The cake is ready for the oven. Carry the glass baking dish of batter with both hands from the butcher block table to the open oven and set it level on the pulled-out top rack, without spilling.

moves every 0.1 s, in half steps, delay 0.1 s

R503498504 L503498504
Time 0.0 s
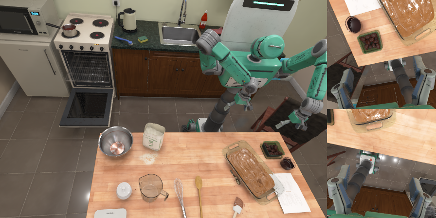C551 R641719436500600500400500494116e575628474 L720722409500600500400500494116e745624478

E493490
R502496502 E476465
E455436
E441416
E441417
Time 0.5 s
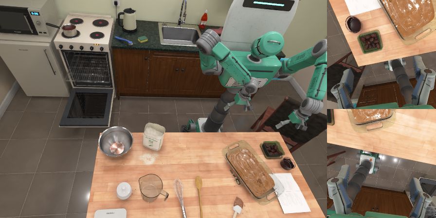C551 R641719436500600500400500494116e575628474 L720722409500600500400500494116e745624478

E457439
hold
hold
hold
hold
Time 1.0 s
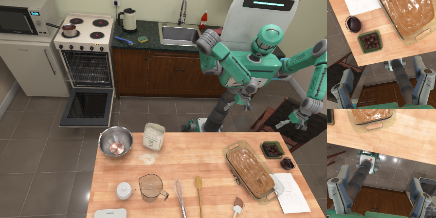C551 R641719436500600500400500494116e575628474 L720722409500600500400500494116e745624478

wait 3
B500500497
B500501491
L501496502 B500503482
B499504474
B499505465
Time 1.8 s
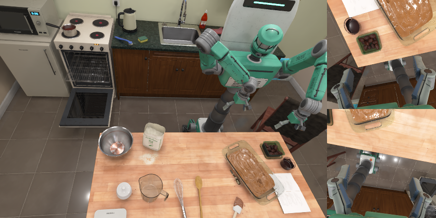C551 R638719437500600500400500498116e573628479 L716722407500600500400500498116e743624475

B499507458
B499508451
B499509444
B499509438
B499510433
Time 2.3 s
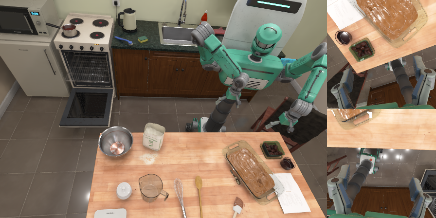C551 R626719447500600500401500516116e570628501 L697722403500600500401500516116e736624464

B498511428
B498512424
B499512421
B499512420
B499512419
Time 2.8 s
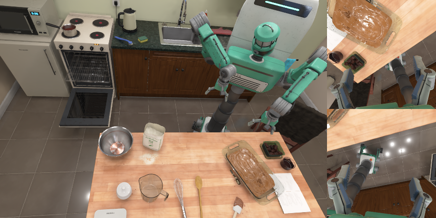C551 R611719466500600500410500543116e572628534 L667722404500600500410500543116e721624451

B499512419
B499512419
B498512421
B498512424
B499511427
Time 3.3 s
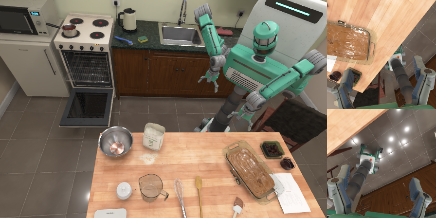C551 R602719489500600500427500568116e586628567 L636722413500600500427500568116e702624442

B499510432
B499509437
B499509443
B499508449
B499507456
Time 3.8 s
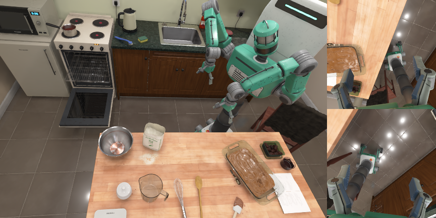C551 R599719510500600500446500584116e602628587 L614722428500600500446500584116e686624440

B499505464
B499504472
B500503480
B500502489
hold
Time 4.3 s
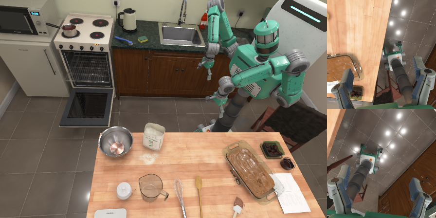C551 R600719519500600500456500590116e610628595 L606722436500600500456500590116e679624440

hold
hold
hold
hold
E510500
E532501
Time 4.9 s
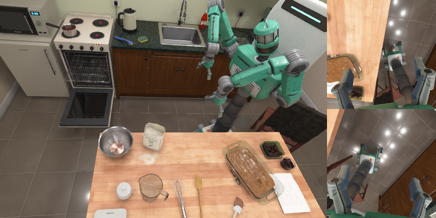C551 R600719519500600500456500590116e610628595 L606722436500600500456500590116e680624440

E563502
E594503
E621504
E642505
E654506
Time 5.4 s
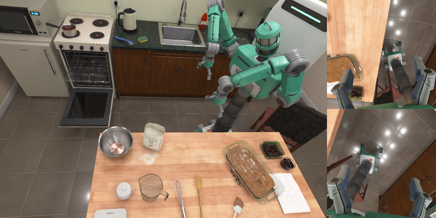C551 R600719519500600500456500590116e610628595 L606722436500600500456500590116e680624440

E657506
E651505
E635504
E612504
E581503
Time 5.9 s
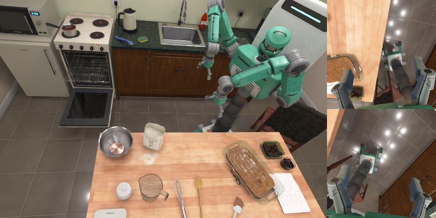C551 R600719519500600500456500590116e610628595 L606722436500600500456500590116e680624440

E548502
hold
hold
hold
hold
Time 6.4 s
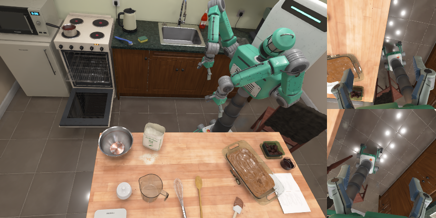C551 R600719519500600500456500590116e610628595 L606722436500600500456500590116e680624440

hold
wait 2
Re527478480
Re559456461
Re571452450
Re571458446
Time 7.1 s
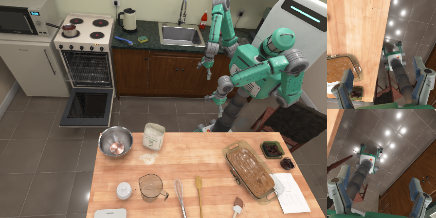C551 R600719519500600500456500590116e621620588 L606722436500600500456500590116e680624440

Re568466445
Re566474443
Re564480442
R504498499500500500460e556486445 L504498499500500500460
R507500493498500500460e527494465 L511500492500500502460
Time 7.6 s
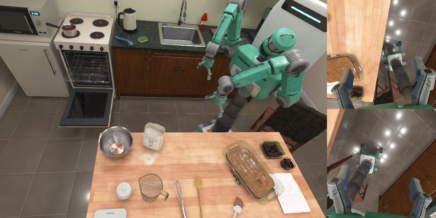C551 R600719519500600500456500590116e636614577 L606722436500600500456500590116e680624440

R512502486496500499460e496502490 L521502480503498504460
R517508477492502499500e485504496 L533506466505496507460
R523512466488504498460 L547512452508494511460
R532514457485504496460 L559514438510494513460
R535518450485504496460 L568516431510492515460
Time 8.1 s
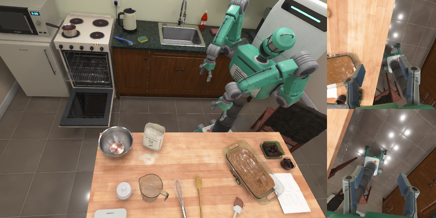C551 R604722513502600492458508590076e639613572 L614724427494600504453493588076e686622433

R536520446484504499460 L571518426510492515460
R536518446483502497500 L571520426510492515472
R534518448481504497468 L570518428510492515500
R533520450481504497500 L568518431508492515500
R535520450481504497500 L568518431508492515500
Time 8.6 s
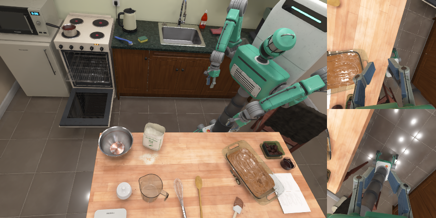C551 R614729496504597476462524589033e635616565 L635731405477596514449475582033e711623409

R535522450481504497500 L568518431510492515500
R533522450481504497500 L568520429510492515500
R533520450483504497500 L566520431508492513500
R531520453483504497500 L563520436508494513500e575540460
R527520455483502497500 L560518442508494513500e535514489
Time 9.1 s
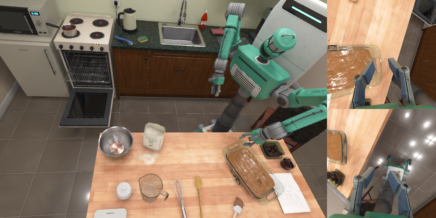C551 R623735481505592461466539586033e630620557 L653738385462590522448460575033e736633392

R530520457483502497500 L559518440508492513500e503494506
R529522453481504497500 L561518434508492513500e498500498
R531524451481504497500 L564522431508492513500e508518485
R534524446481504497500 L566522429510492515500e518530473
R536526446483504497500 L568524429510494515500e523538466
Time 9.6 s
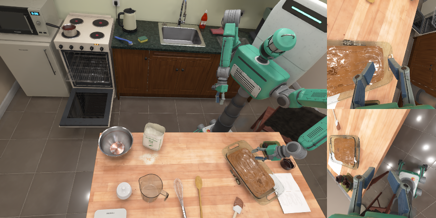C551 R630742469507585447470552580033e625626548 L668744368450583526448448567033e738634392

R536526446483504497500 L566526431508494515500e520544462
R534528446481504497500 L566528431508492515500e510544462
R532528446481504497500 L564526431510492515500e496546460
R532530446481504497500 L563528434510492515500e485554458
R534530446481504497500 L563530434510492515500e481562454
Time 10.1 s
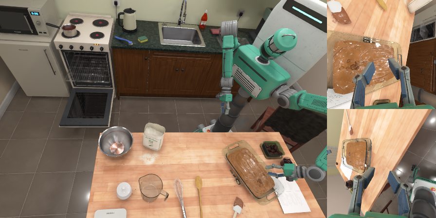C551 R641751451507574433475566571033e620640531 L688753346436570531453432557033e742648380

R534532444481504497500e474572447 L563532434510492515500e482572452
R534536444481504497500e462588453 L562532432508492515500e492584451
R533540442481504497500e457602456 L558536432509492517500e519600454
R533542440481502497500e455618460 L557540435511492517500
R535546438483502497500e460632464 L553546439510492515500
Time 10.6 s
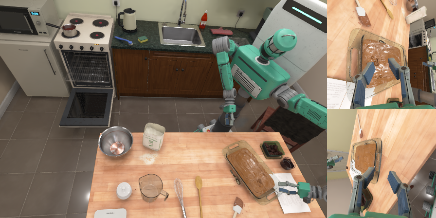C551 R649761435506563422479577561033e613658521 L703762328425558532460422547033e741664371

R533554438483504497500e467646469 L546552444510492513500
R525546452486504498500e479626479 L532544459508492511500
R512532474e490584489 L519528479
R506518487496500499500e495556495 L505514495500498502500
R505516491496500499500e501548494 L500510502500498502500e516548500
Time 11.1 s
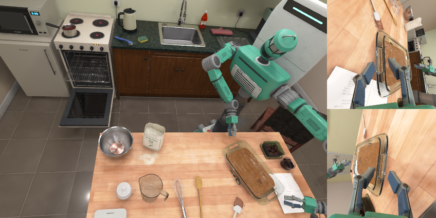C551 R655773422505554416482583553033e605689515 L712774315419548532465415539033e753693366

R504518489496500499500e503546491 L501512504500498502500
R506520487 L503512504500498502500
R506520487498500500500 L501512504
R504516489e502554502 L498510510500498502500
R502508498 L494502513e488514498
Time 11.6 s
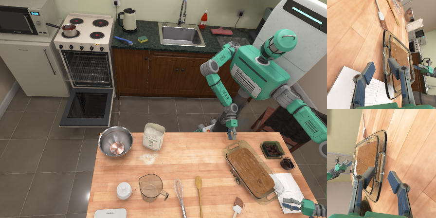C551 R657779417505552415483585551033e604704515 L713781313417547531466414538033e754704366

Le498510500
hold
R502496502
R500498502
hold
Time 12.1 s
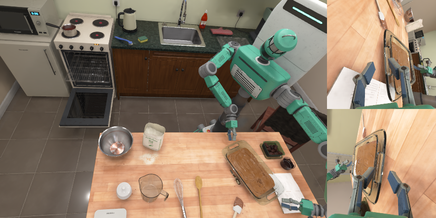C551 R657780417505552415483585550033e603706516 L712781314417546531466414538033e755705367

hold
hold
R501496506
hold
R501494504
hold
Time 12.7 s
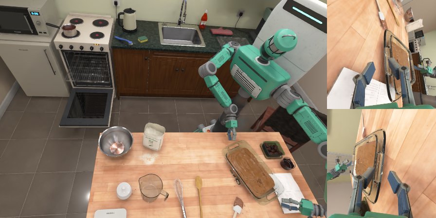C551 R657780418505552415483585550033e603705516 L712781314417546531466414538033e755705367

R501496504
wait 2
R500500500 L494490515
R501504494e506524497 L485492521
R502510488e506540499 L478496526
R500512484e508542499 L472498529
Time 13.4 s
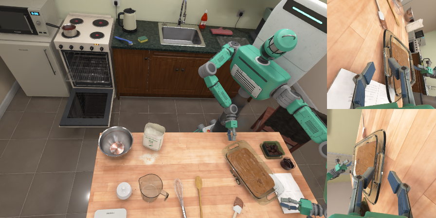C551 R657780417505552415483585551033e603707516 L710781315417546531466414538033e756704367

R499512480e513538494 L474500526
R501512482e517532491 L477500524
R503510483498500500500e517526491 L481500521
R501508484498500500467e517524491 L481498519498500500467
R502506486e519518489 L484498517
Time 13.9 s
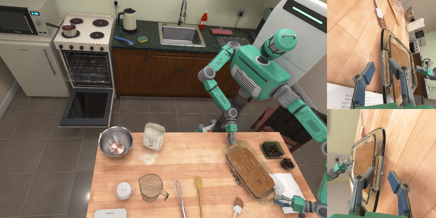C551 R656785411505552415483585550033e605718516 L703785319417546531466414538033e757703367

R502504490 L488496516
R501502496 L496494513
hold
L505496505
hold
